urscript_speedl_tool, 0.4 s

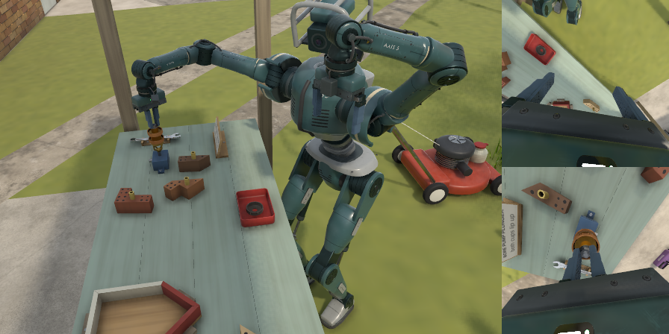R -388 733 1343, 0 100 0, -74 0 -68, 17. L 184 485 877, 0 100 0, 63 0 -77, 110. Base. Camera 919, -2 57 82, 100 4 0

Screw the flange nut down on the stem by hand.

speedl(in_tool([0.000, 0.001, 0.000, 0.00, -0.01, 2.01]), a=5) # right
rq_move(226) # right
speedl(in_tool([0.000, 0.000, 0.000, 0.00, 0.00, 0.00]), a=5) # left
rq_move(0) # left
set_base([0.000, 0.000, 0.000])
